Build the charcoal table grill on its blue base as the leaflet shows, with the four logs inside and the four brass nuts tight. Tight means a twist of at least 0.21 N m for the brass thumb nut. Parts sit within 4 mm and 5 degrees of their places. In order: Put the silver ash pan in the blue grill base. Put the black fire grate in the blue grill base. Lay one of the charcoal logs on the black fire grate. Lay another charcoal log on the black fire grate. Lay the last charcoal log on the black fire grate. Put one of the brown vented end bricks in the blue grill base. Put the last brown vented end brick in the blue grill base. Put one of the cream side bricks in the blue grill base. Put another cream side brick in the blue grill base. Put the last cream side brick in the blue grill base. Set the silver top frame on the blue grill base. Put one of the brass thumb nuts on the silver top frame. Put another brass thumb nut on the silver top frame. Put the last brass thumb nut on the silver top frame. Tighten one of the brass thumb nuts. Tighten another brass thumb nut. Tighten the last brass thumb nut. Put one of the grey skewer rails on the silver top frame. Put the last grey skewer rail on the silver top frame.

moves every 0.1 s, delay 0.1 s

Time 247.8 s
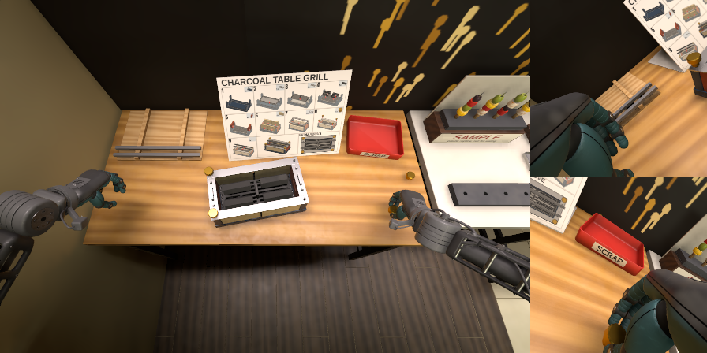C566 R598688303501600502523498597020t516529625i524564625m506564626r490541557e637590216 L399658306500600500481501402024t515473624i524433625m506434625r490460566e368611195 E501566

R463488503500481501500
R463488503500481500500
R463488502500481500500e497501511
R462488503500481500500
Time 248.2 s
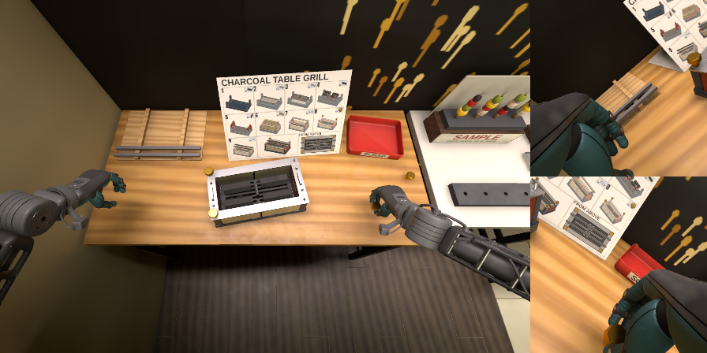C566 R582683304500600502495498600020t516529625i524564625m506564625r490542556e636591219 L399658306500600500481501402024t515473624i524433625m506434625r490460566e368611195 E501566

R462487504500482500500
R462488502499482501500
R462488503500481501500
R463488504500481500500
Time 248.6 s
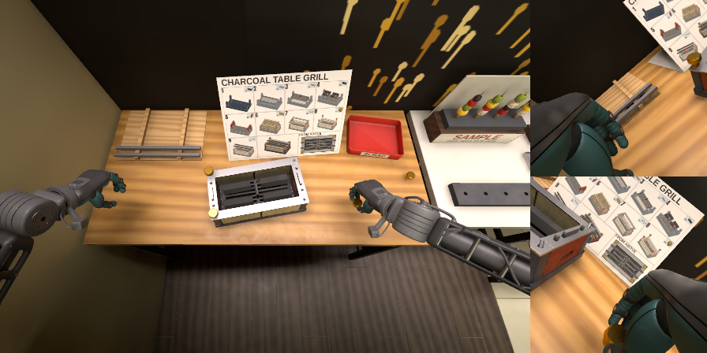C566 R567679306499600502467498594020t516529625i524564625m506564625r490542556e636593226 L400659304500600500482501402024t515473624i524433625m506434625r490460566e371612194 E501566

R462488503500481500500t500516496r500501500
R463487503500481500500
R463488503500481500500
R463488503500481500500e489501524
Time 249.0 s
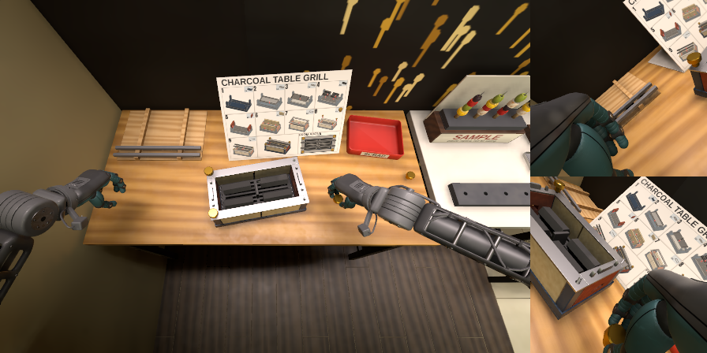C566 R551674308499600502442498582020t515529625i524564625m506564625r490543556e632596235 L400659304500600500482501402024t515473624i524433625m506434625r490460566e371612194 E501566

R463488503500482500500e487500526
R464489503500482500500
R467493502499484501500
R477500502499488501500
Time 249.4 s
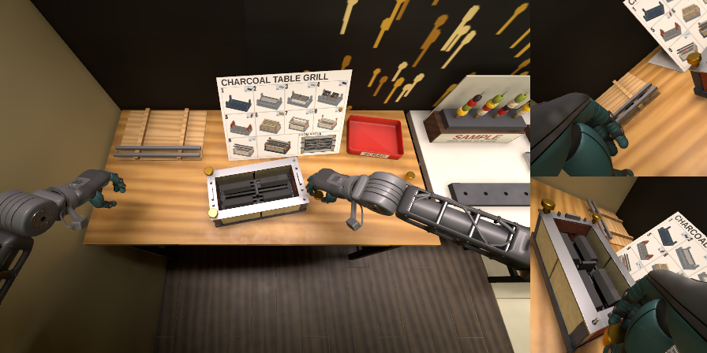C566 R536669309498600502423498563020t515529625i524564625m506564625r490543556e626596245 L400659304500600500482501402024t515473624i524433625m506434625r490460566e371612194 E501566

R487505501500493500500
R494505500
hold
hold
